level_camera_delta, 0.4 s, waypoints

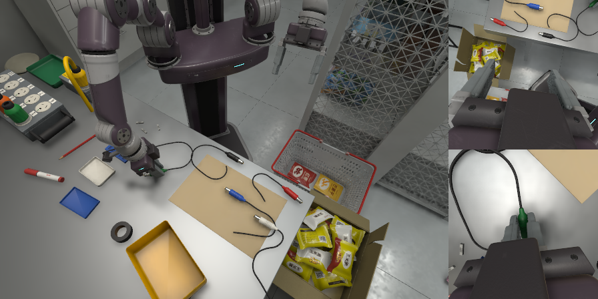R -218 676 384, 25 97 7, 27 0 -96, 17. L 187 445 555, -24 81 -53, -85 9 52, 94. Camera 693, -1 83 56, 100 1 0

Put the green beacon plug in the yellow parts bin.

R500495500500500500483 L500495499
